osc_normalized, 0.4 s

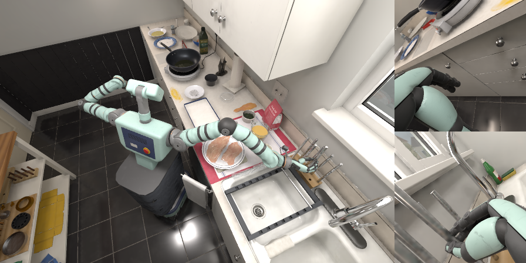R 214 -920 1087, 73 -69 0, -69 -73 0, 7, tips 13 29 104, 19 47 106, 4 49 105. L 397 360 960, 0 0 -100, -100 0 0, 81, tips 13 10 103, 18 -89 104, 3 -89 105. Base. Camera -379 -600 1906, 52 28 -80, 42 -91 -5

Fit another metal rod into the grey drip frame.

[-0.284, 0.167, -0.013, -0.063, 0.215, 0.108, 1.00, 0.004, -0.004, 0.006, 0.000, 0.000, 0.000, 0.000, 0.000, 0.000, -0.001, 0.002, -0.001, 0.000, 0.000, 0.000, -1.00, 0.000, 0.000, 0.000, 0.000, 0.000, 0.000, 0.000, 0.000, 0.000, 0.000, 0.000, 0.000]
